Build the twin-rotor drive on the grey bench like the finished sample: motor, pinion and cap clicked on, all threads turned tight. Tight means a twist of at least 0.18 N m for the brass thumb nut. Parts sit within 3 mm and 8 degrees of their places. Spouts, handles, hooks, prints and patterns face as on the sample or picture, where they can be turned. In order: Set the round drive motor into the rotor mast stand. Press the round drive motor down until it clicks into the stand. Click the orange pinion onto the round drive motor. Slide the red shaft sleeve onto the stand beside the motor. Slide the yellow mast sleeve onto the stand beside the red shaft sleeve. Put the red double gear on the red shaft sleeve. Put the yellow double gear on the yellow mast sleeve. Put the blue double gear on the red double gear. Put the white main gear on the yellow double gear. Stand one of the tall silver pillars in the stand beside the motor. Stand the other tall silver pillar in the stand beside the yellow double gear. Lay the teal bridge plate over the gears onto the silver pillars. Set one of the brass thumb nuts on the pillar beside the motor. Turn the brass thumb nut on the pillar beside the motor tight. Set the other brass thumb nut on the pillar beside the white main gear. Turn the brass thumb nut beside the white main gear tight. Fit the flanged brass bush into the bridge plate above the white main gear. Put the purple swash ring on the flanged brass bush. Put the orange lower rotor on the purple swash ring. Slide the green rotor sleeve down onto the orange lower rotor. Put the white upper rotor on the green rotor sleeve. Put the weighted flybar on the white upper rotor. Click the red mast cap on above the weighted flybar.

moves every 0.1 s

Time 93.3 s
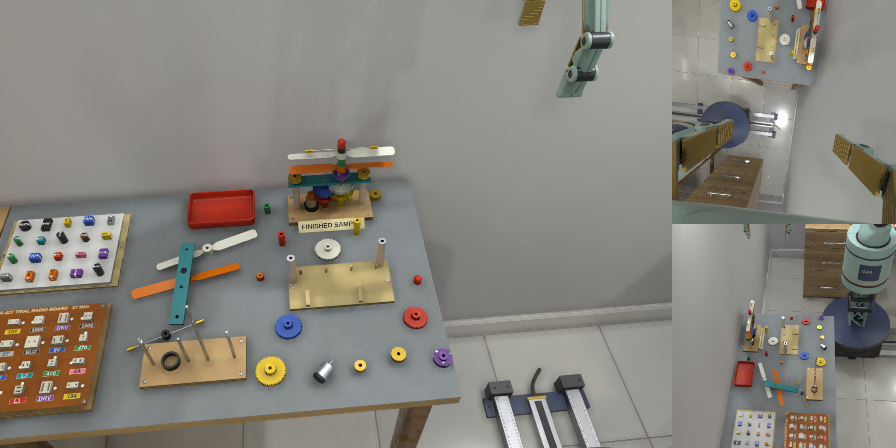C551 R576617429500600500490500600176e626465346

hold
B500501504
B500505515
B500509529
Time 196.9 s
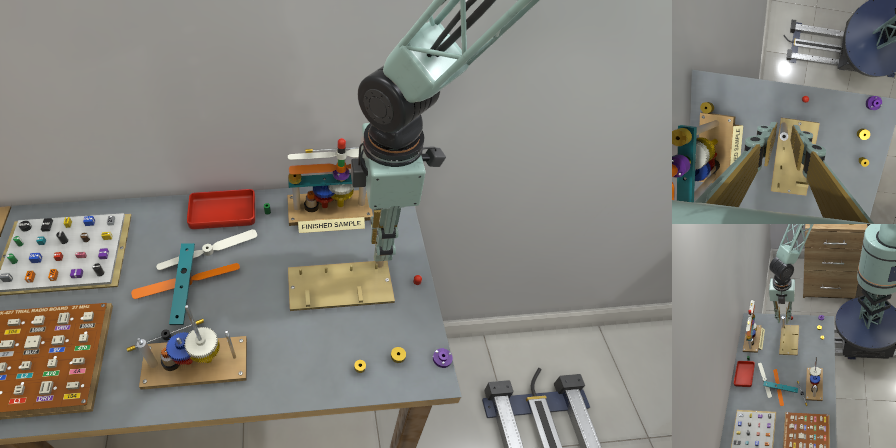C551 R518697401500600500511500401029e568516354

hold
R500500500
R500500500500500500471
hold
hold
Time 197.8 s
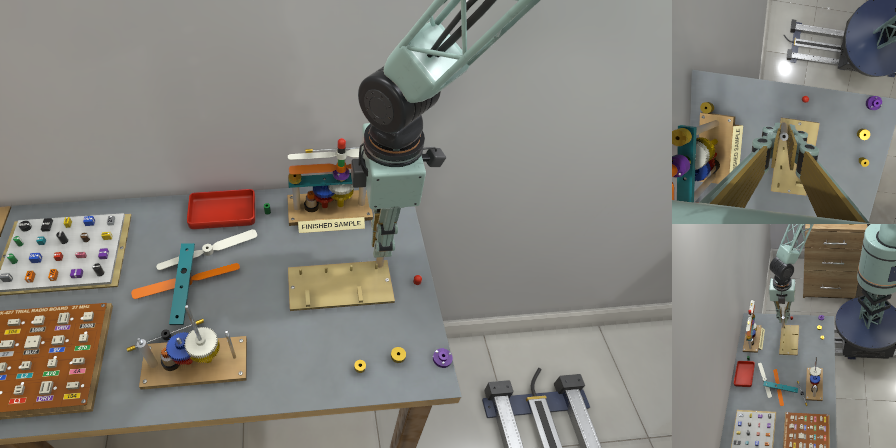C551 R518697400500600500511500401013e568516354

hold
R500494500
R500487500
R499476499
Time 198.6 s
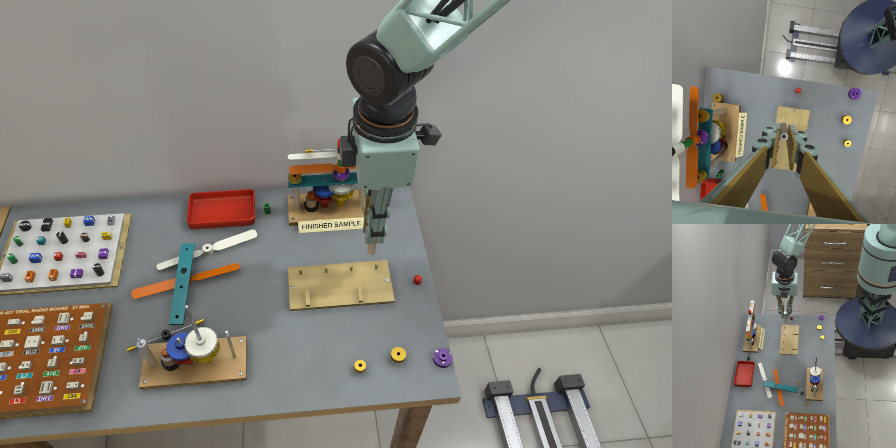C551 R512681395500600500511500401013e571507346

R462482472
R459486470
R459487469
R459488469
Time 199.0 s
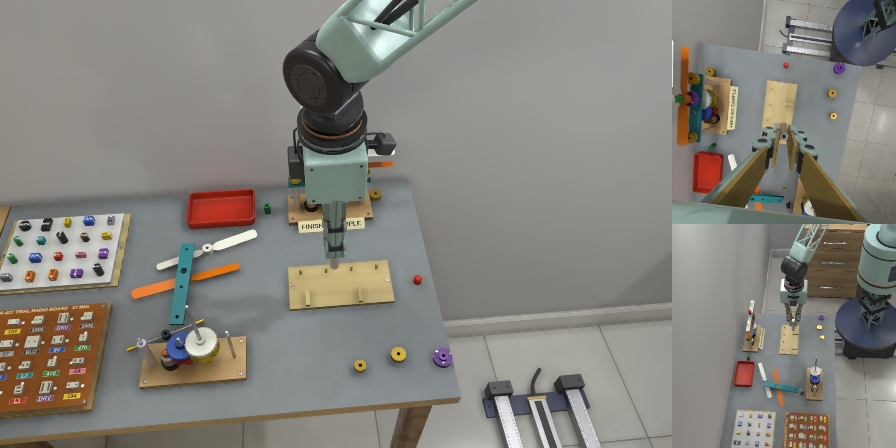C551 R494674382501600501511501401013e563506335

R460488468
R459488469
R458488469
R459489469
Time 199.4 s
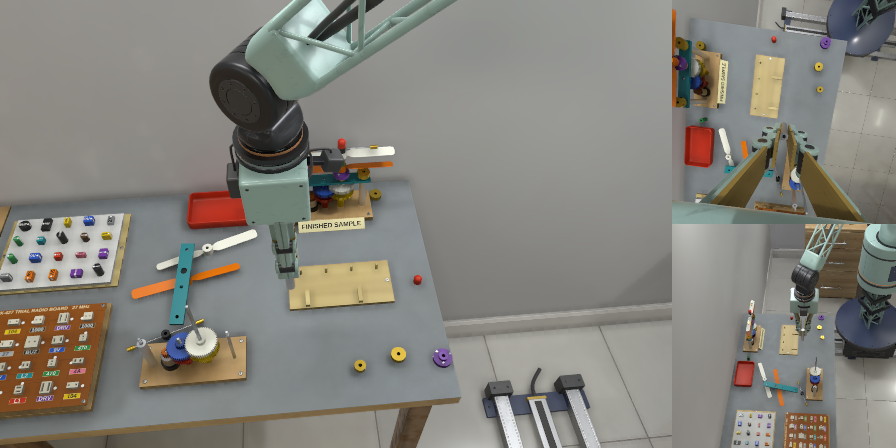C551 R476669368501600501511501401013e556508325

R459489469
R459490469
R461493470
R468500476
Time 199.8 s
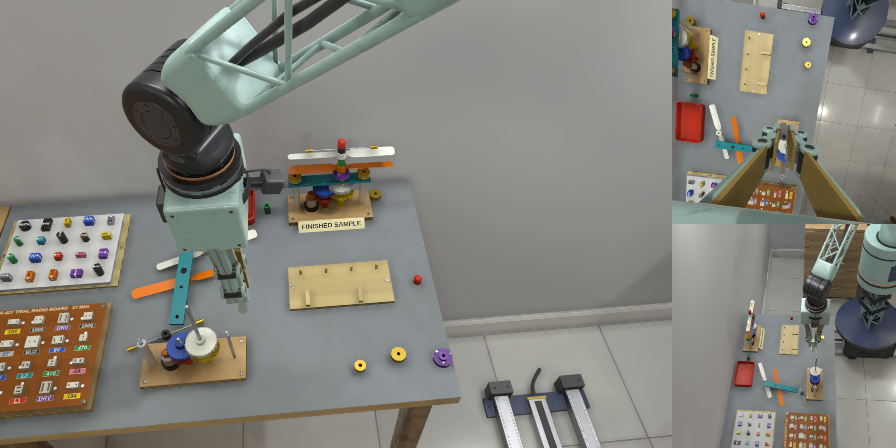C551 R459665354501600501511501401013e547512316

R477508483
R487517490
R495524496
R499524500
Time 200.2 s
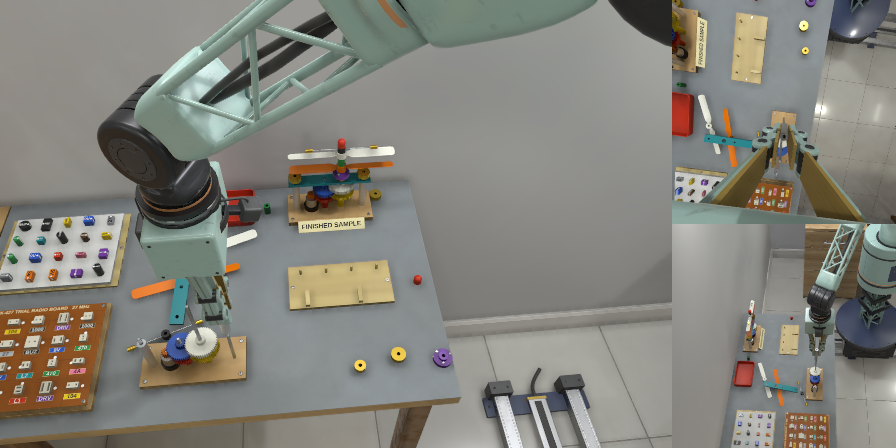C551 R454673350501600500511500401013e542517314

R500517501
R501509500
R500506500
hold
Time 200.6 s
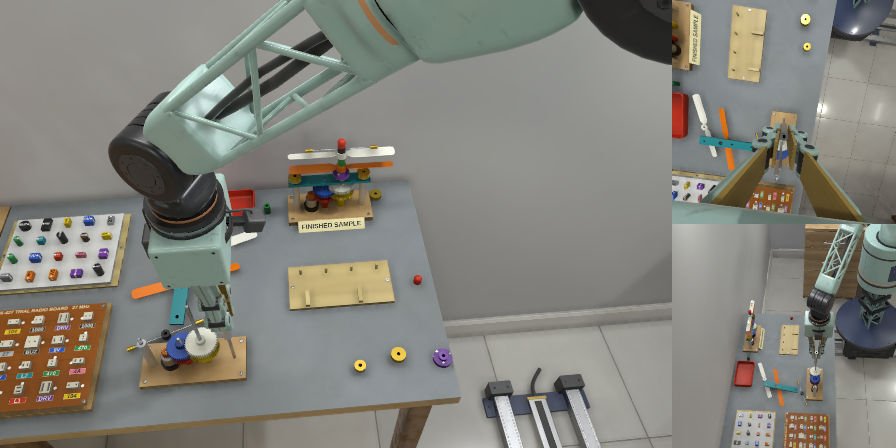C551 R454677350500600500511500401013e540520315

hold
hold
R500506500
R500513500
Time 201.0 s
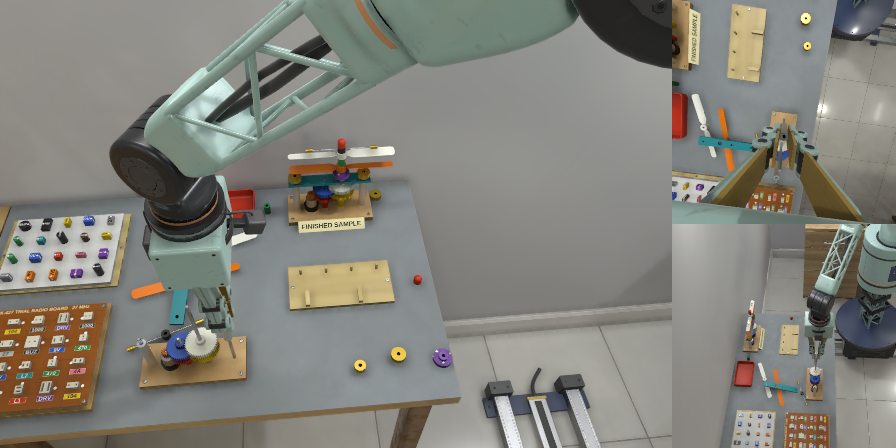C551 R454679350500600500511500401013e540520316

R500521500
R500526500
R500528500
R500526500
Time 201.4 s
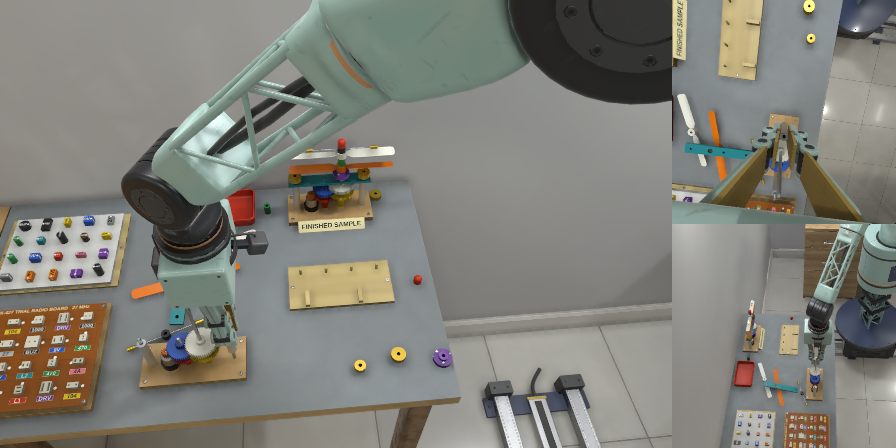C551 R454690350501600500511500401013e536526317

R500519500
R500515500
R500510500
R500505500500500500514
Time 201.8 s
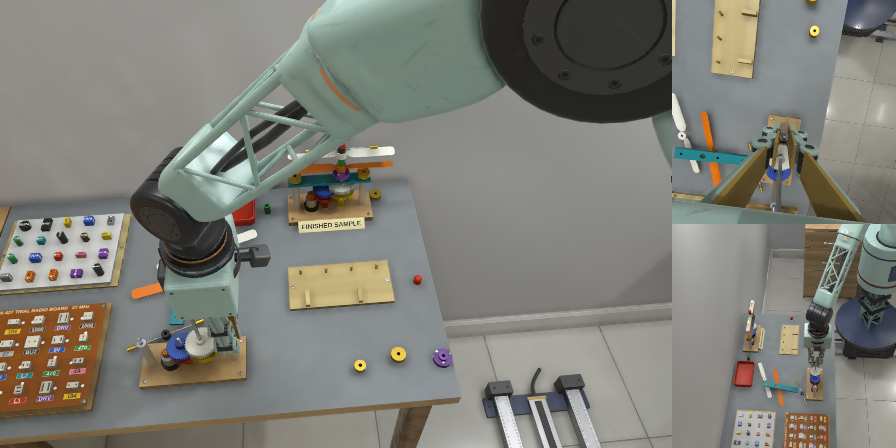C551 R454696350500600500511500401013e533530318

R500502500
hold
hold
hold
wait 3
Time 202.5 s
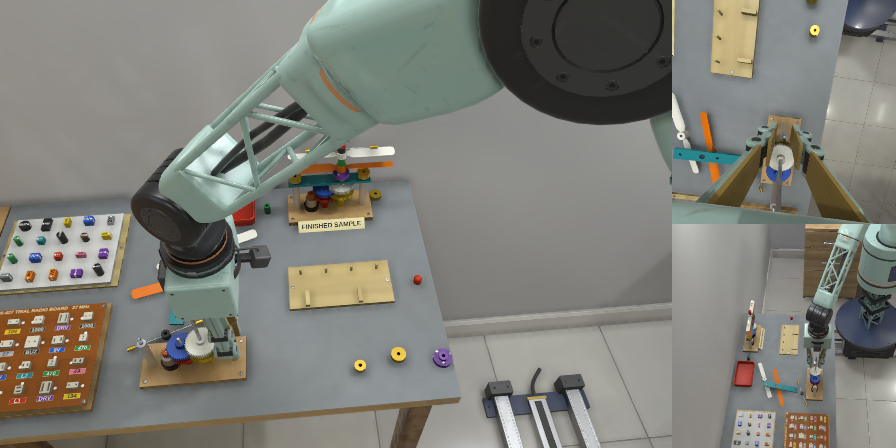C551 R454696350500600500511500401027e533531318

R500494500
R500486500
R501475500500499500500
R500468501500497500500
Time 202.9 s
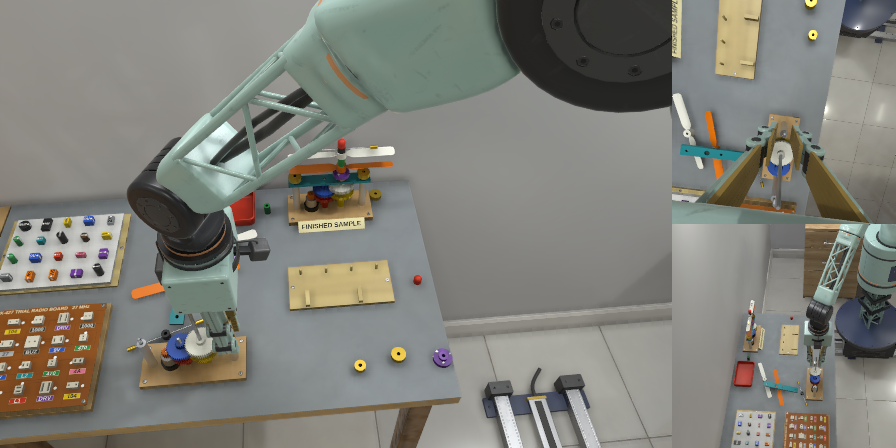C551 R454691350500600500511500401027e535527317

R499471506501491500500
R497479511502485499500
R496490517502482499500
R495496521502482499500
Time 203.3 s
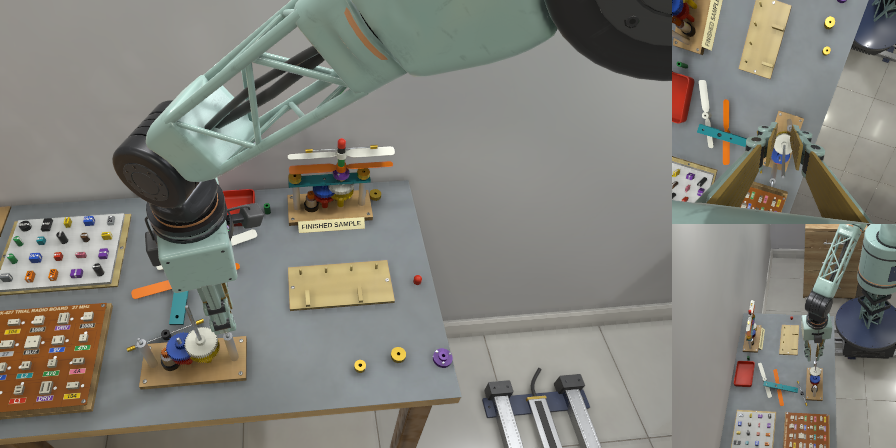C551 R453681355500600502531502405027e538523317

R495501523502482499500
R494504523502482499508
R494506522502482499500
R493506522503482499500
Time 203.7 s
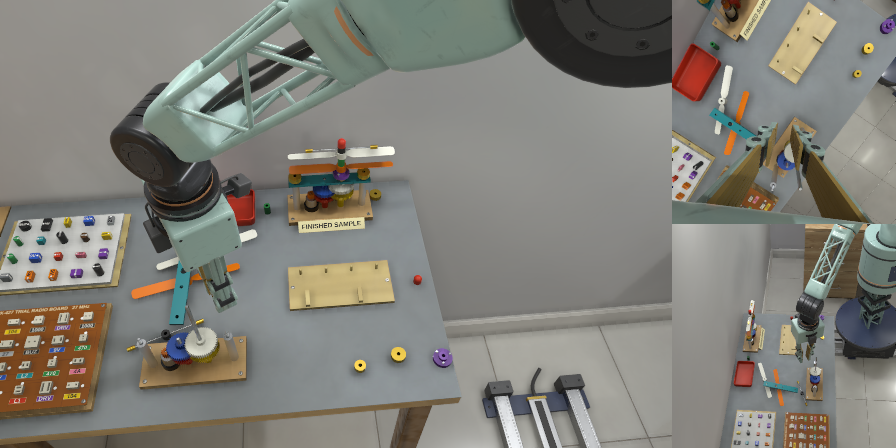C551 R450682365501600504556503417030e537528322

R492507521503482499500
R490507520503482499500
R488507519503483499500
R486508517502483499500
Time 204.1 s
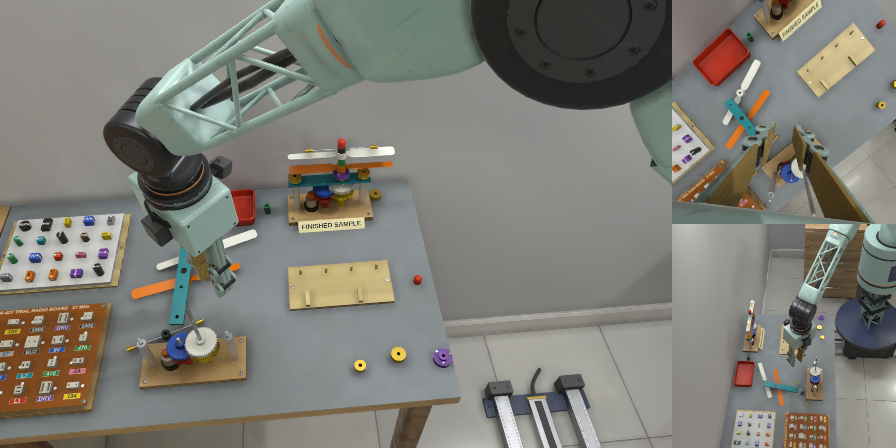C551 R446685374502600508576504435035e534535326

R484507515502482499500
R482508514503482499500
R481507513503482499500
R481507511503482499500
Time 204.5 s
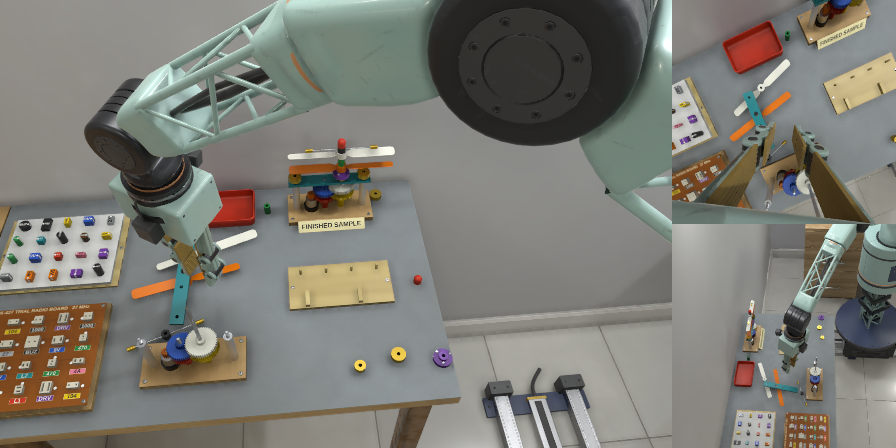C551 R438688380502599510591502459035e529545328

R480507510503482499500
R479509509503483499500
R480510510502483499500
R482511509502483498500
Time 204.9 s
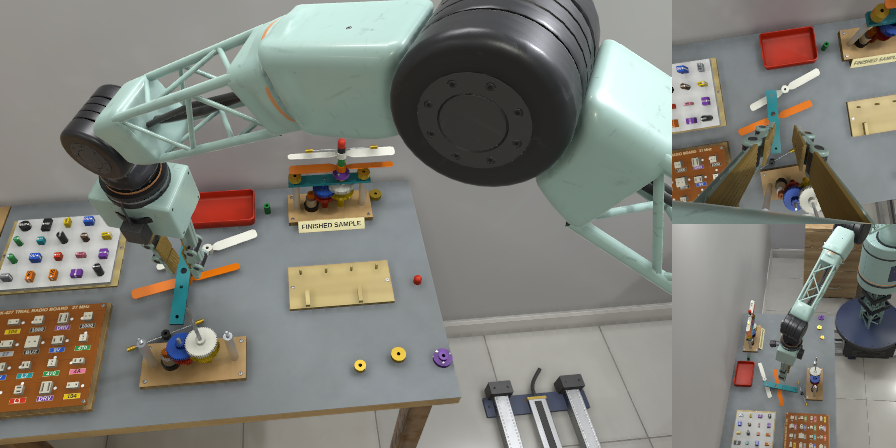C551 R430691384502599513599500485035e524555329

R486511507502485499500
R490511504502489500500
R495508503502494500500
R497507502
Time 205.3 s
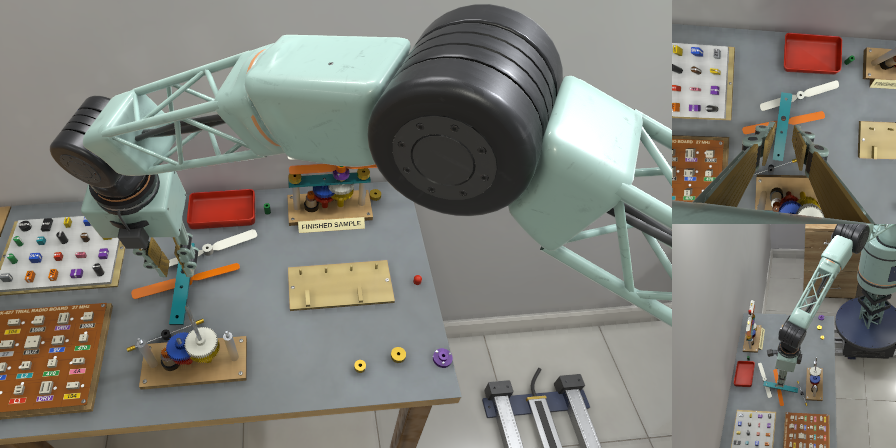C551 R425696386502599516600497502035e521563329

hold
hold
R500500500500500501500
hold
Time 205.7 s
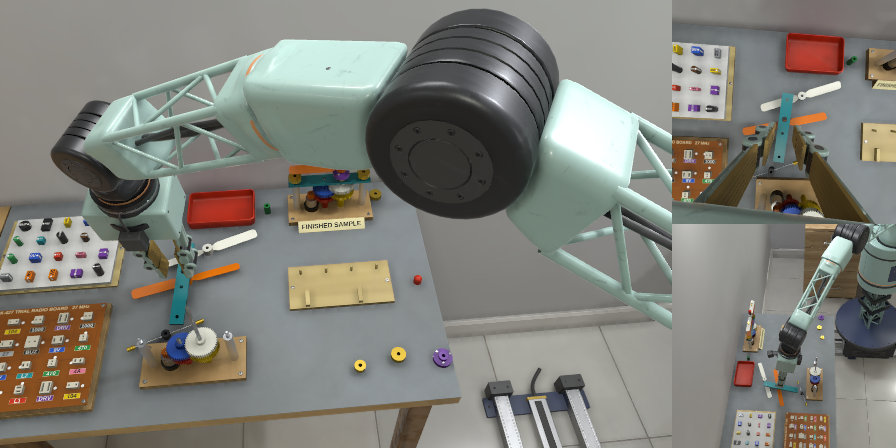C551 R425697386502599516600498502035e521563329

hold
R500505500
R500511500
R500518500
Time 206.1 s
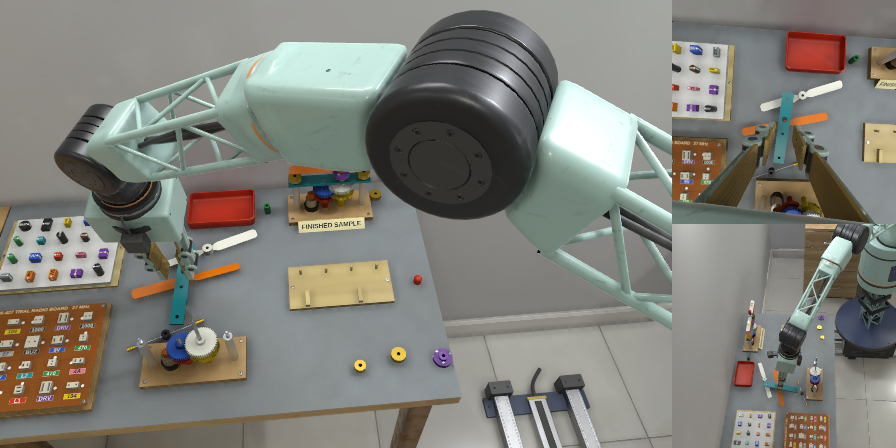C551 R425699386501599516600498502035e521564329

R500521500
R500519500
R500514500
R500508500
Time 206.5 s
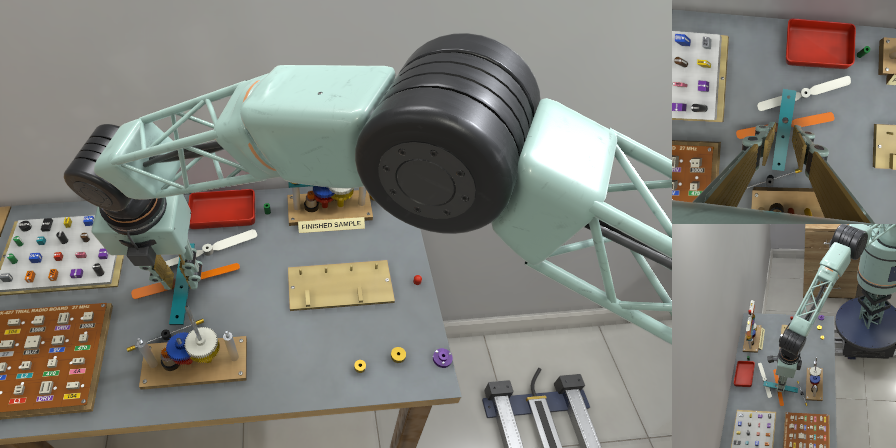C551 R425707386502599516600498502035e519569330

R499506500
hold
hold
R500500500500500500465
hold
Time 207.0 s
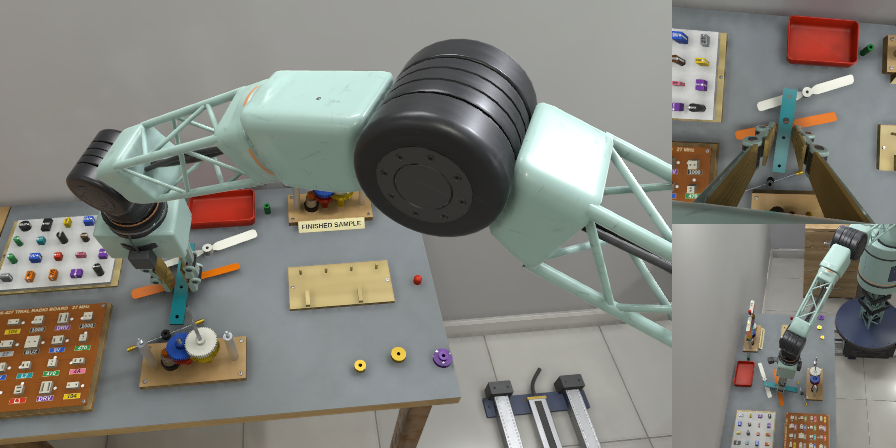C551 R425708386501599516600498502035e519570330

hold
hold
hold
hold
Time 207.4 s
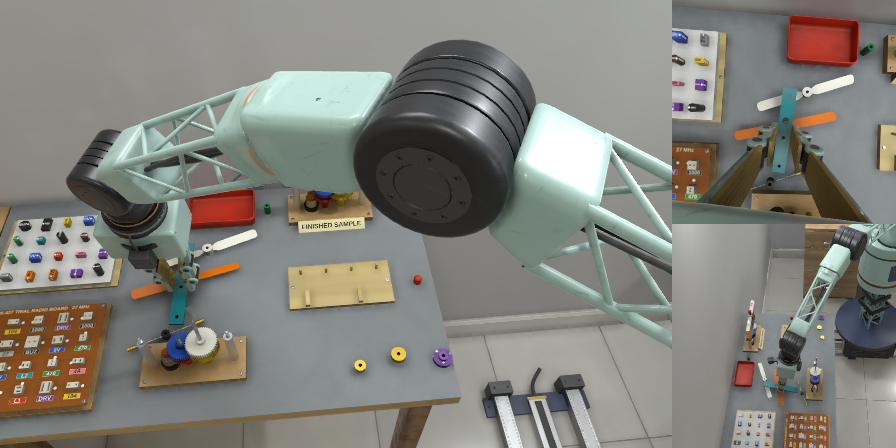C551 R425709386501599516600498502024e519570330

hold
hold
R500493500
R501486499500502500500
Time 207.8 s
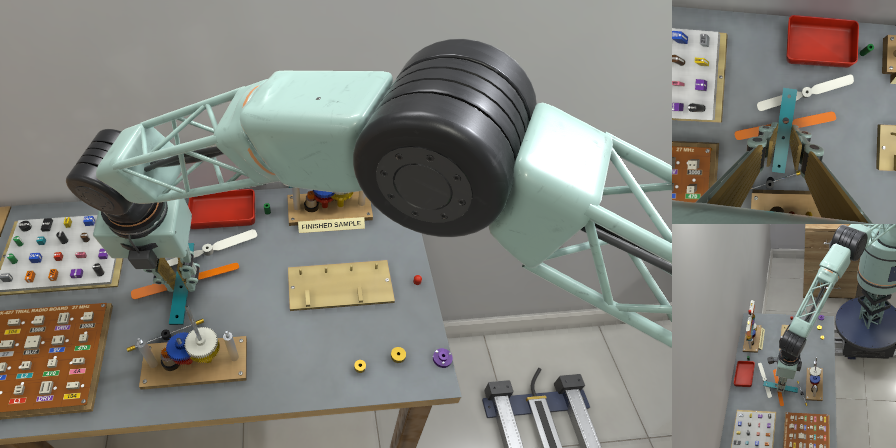C551 R425708386501599516600498502024e519570330

R502479496499507501500
R502478494499512502500
R503475490498516502500
R504475487498518502500
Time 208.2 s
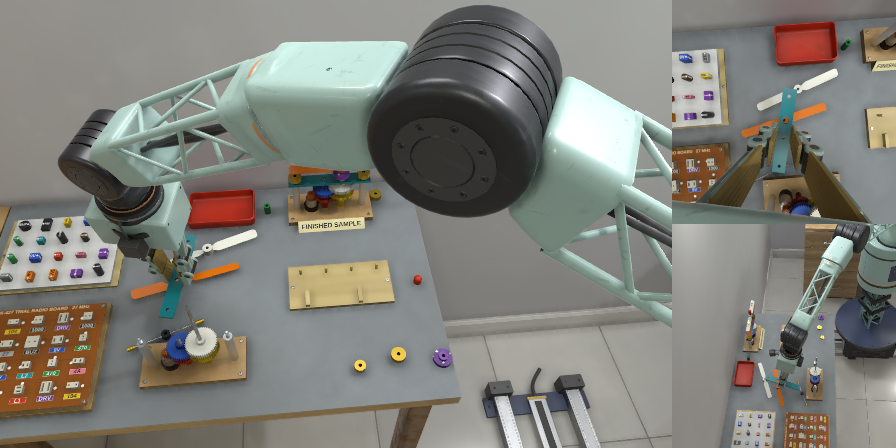C551 R426698384501599515599502486024e522561328

R505476486498519502500
R505477485497519502500
R505477484497518502500
R505477483497518501500
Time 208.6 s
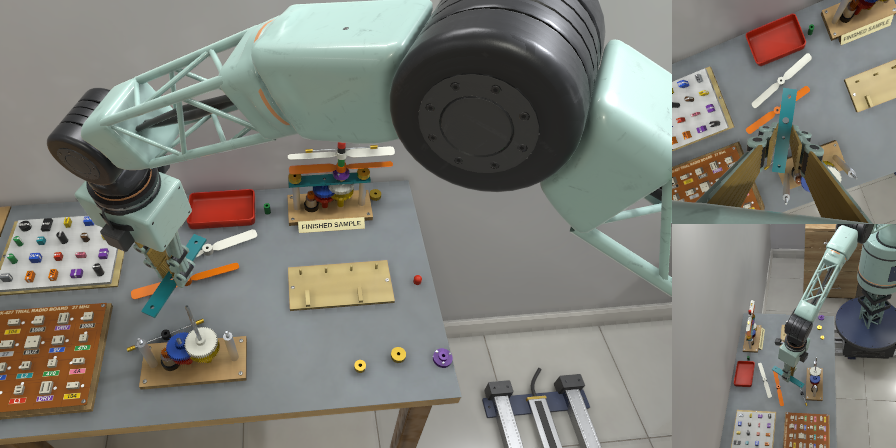C551 R428688377500599512591505458024e525551325

R505477483497518501500
R505478483497519501500
R505478483497519501500
R505479483497518501500
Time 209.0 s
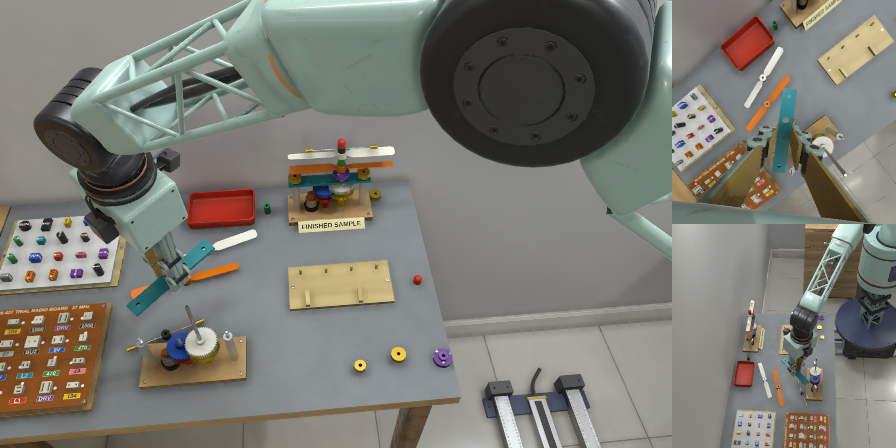C551 R430678370500600509575506434024e528542322

R505478482497518501500
R506478483497518501500
R506478483497518500500
R506479482497519500500
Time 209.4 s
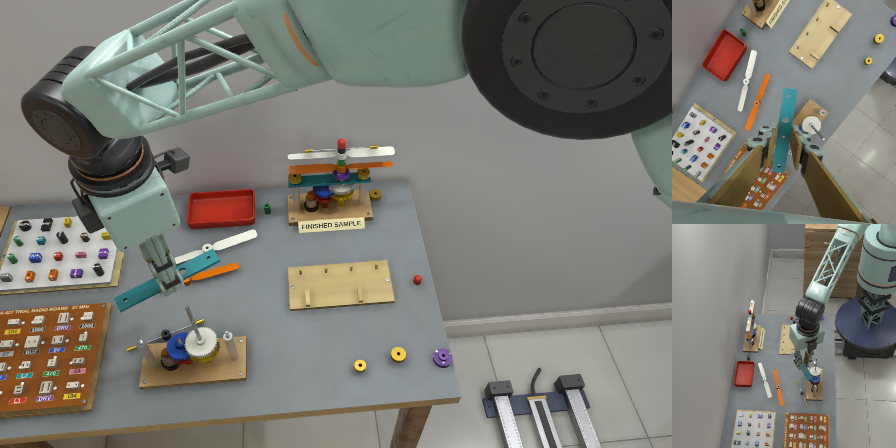C551 R433668362500600505553505416024e532533318

R505479481497519500500
R506479481498518500500
R506483480498517500500
R506488480497516500500
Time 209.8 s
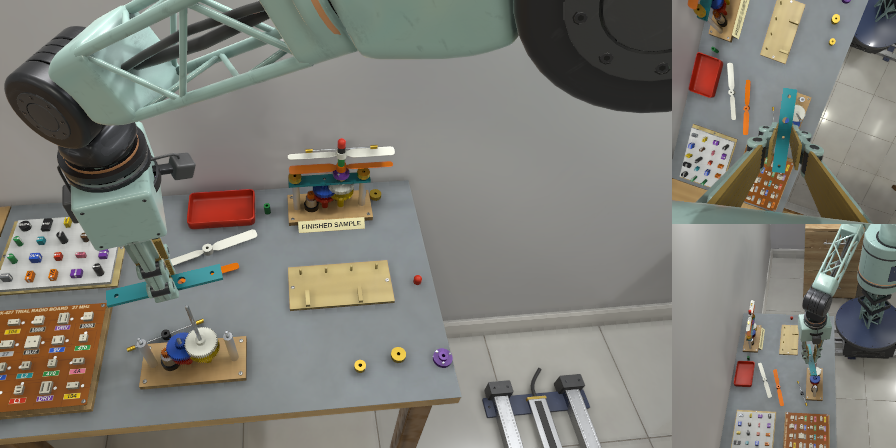C551 R435660354499600503527503404024e536525314

R505499485497514500500
R503509490498511499500
R501516495498506499500
R501516498
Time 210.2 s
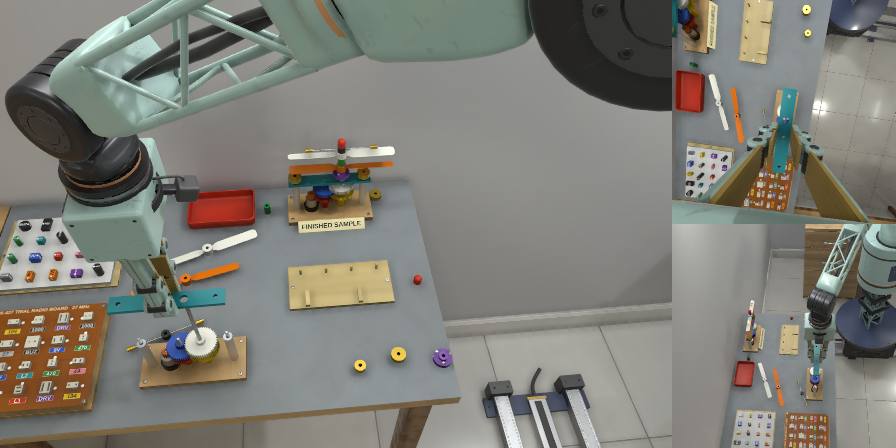C551 R437662349500600500511500401024e536524312

R500512500
R500506500
hold
R500500500
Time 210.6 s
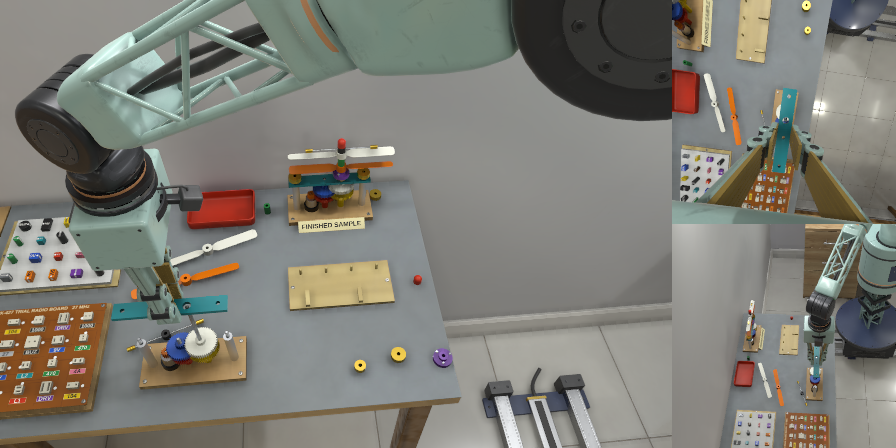C551 R437665349500600499511499401024e535526313

hold
R500500500
R500500500
R500506500
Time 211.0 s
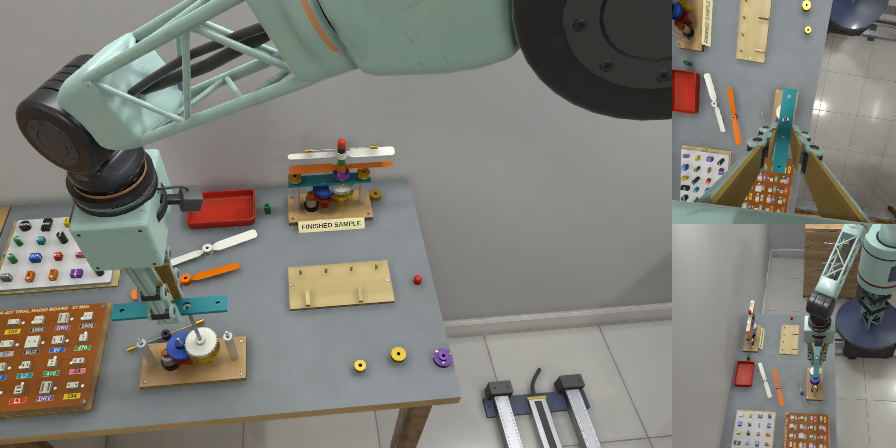C551 R437666349500600499511499401024e535526313

R500514500
R499524500
R500530500
R500532500
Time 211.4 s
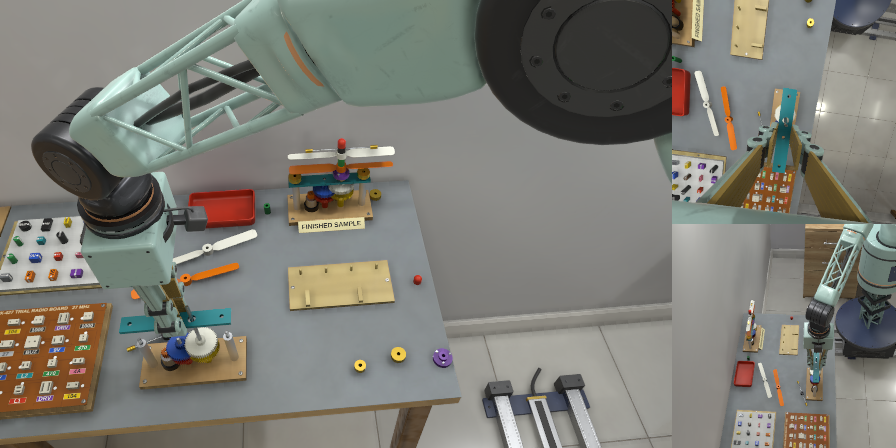C551 R437677349501600499511499401024e532530314

R500528500501500501500
R500523500
R500518500
R500510500
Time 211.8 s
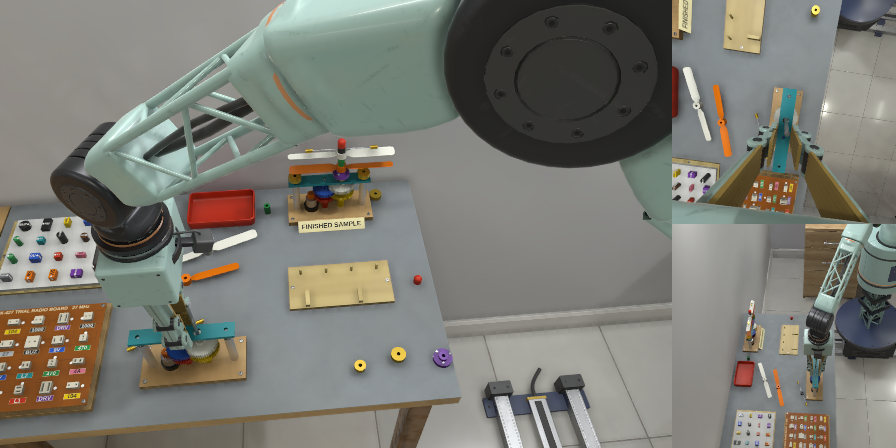C551 R437686349500600500511500401024e529535315

R500505500
hold
R500501500
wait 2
R501503500
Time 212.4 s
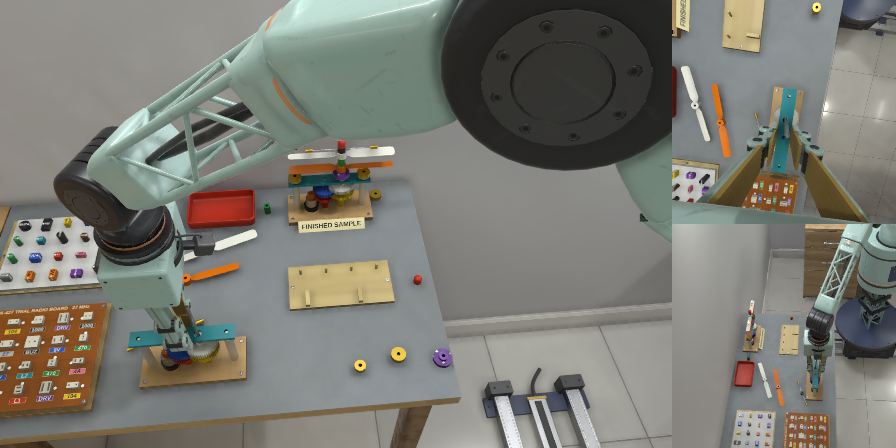C551 R437687349500600500511500401024e529536315

R500506500
R500507500
R500505500
hold
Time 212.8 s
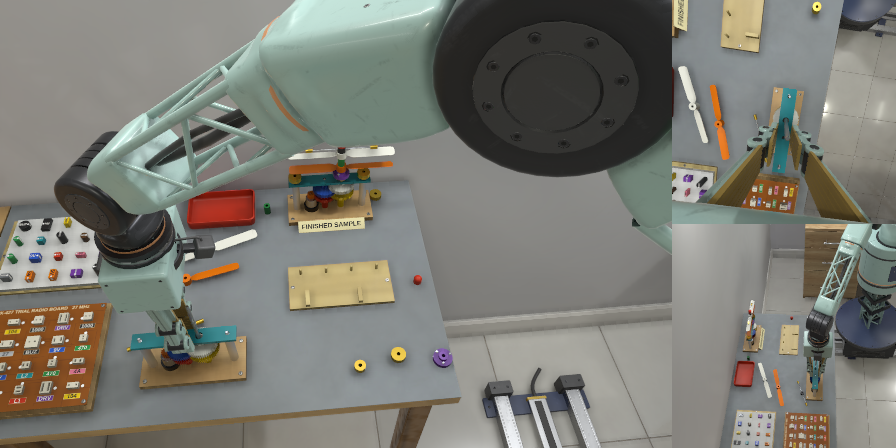C551 R437689349501600500511500401024e528538315

hold
hold
R502503500
R503503501
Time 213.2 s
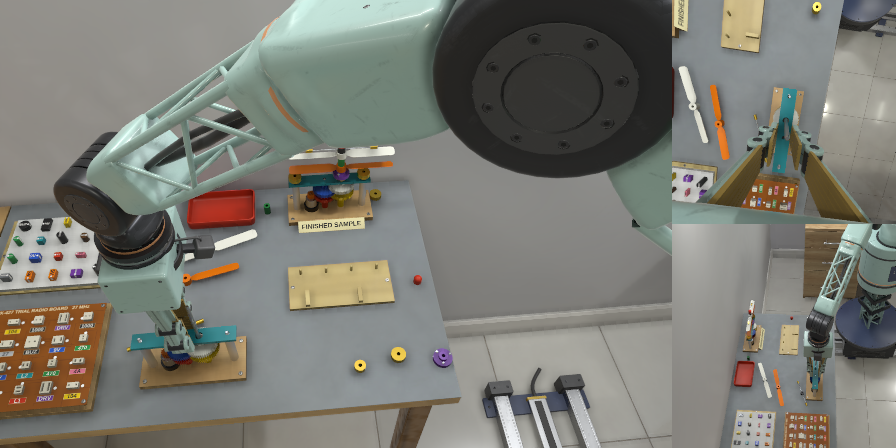C551 R437689349501600500511500401024e528538315

R500503501
R497503501
R498503499
R502503497500500502500
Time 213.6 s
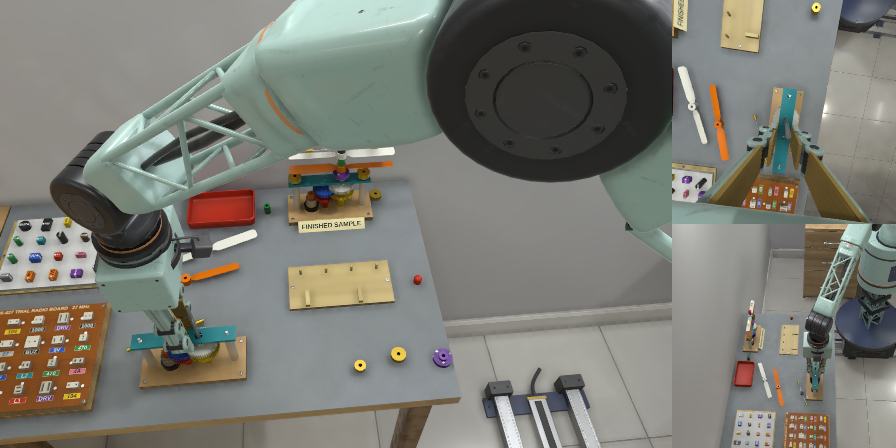C551 R437689349502600500511500401024e527539315

R502502500
R501501504
R498501501
R497501497
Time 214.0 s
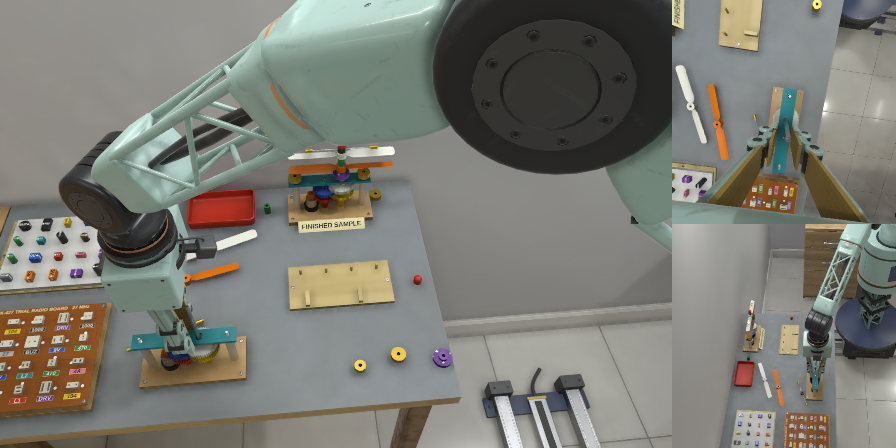C551 R437690349500600499511499401024e528538316

R499500498
R500500501
hold
hold
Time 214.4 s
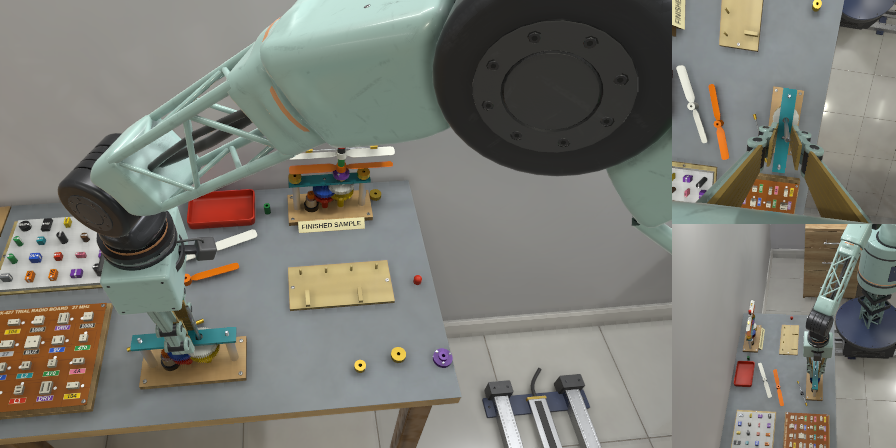C551 R437690349500600500511500401024e528538315

R500500500
hold
R500500500500500500513
hold
hold
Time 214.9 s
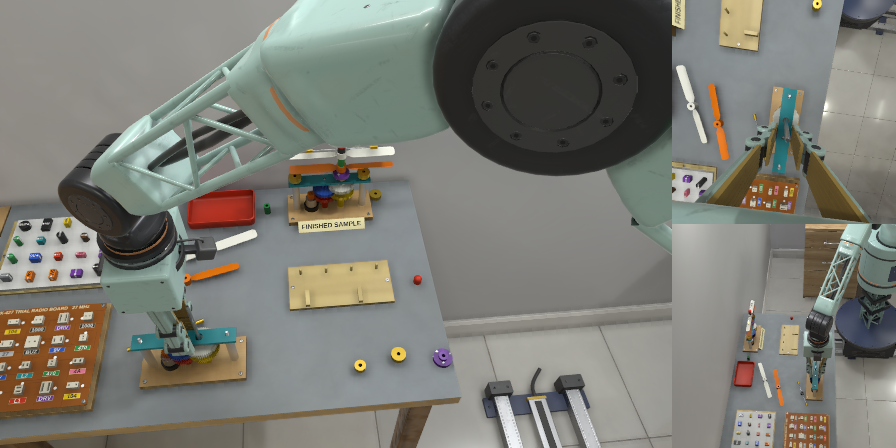C551 R437690349500600500511500401035e528538315

hold
hold
hold
R500494500
R500485500
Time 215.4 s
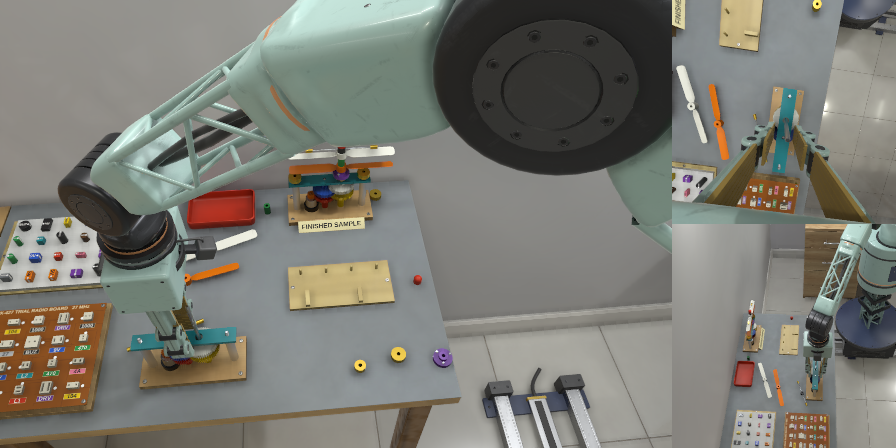C551 R437689349500600500511500401037e528537315

R500471500
R501461500500499500500
R503453500500495500500
R506454500500491499500
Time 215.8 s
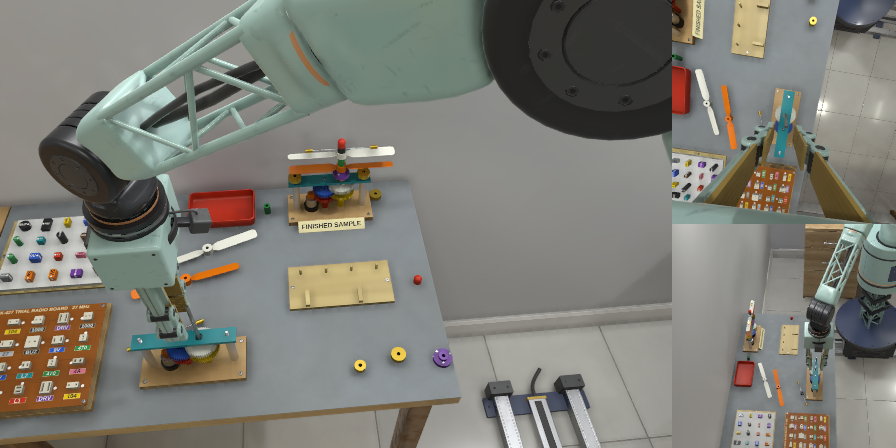C551 R438673349499600500514500401037e533528314

R513464501500488499500
R521476501500486499500
R531490501500484499500
R537501501500483499500
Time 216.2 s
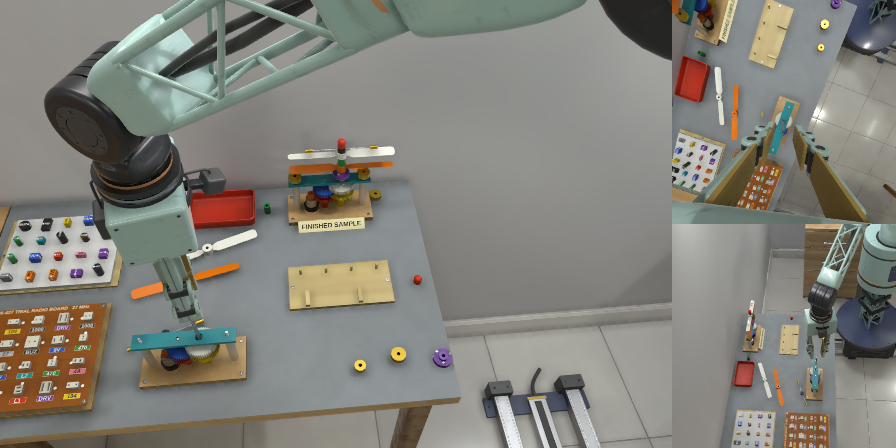C551 R446662349499600501535501406037e542516312

R540510502499482499500
R539515501499481499503
R539518501500481499500
R539519501500481498500
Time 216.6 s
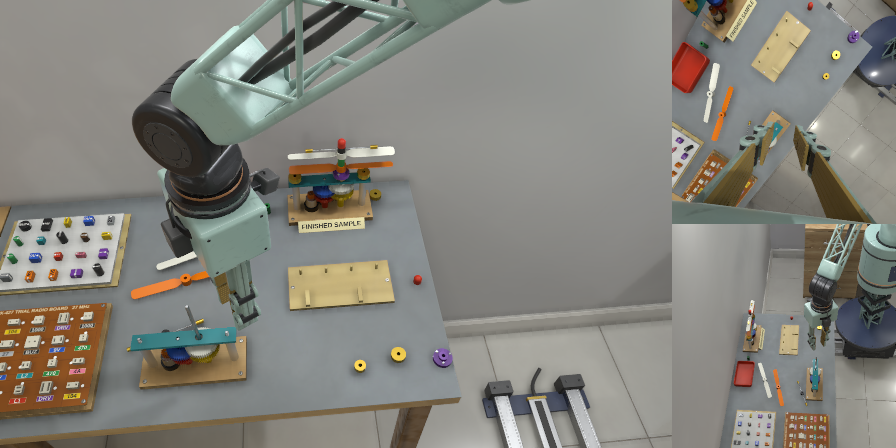C551 R463668350498600500560501420040e549509314

R539518502500481498500
R538519501500482498500
R539518501500482499500
R539518502500482499500
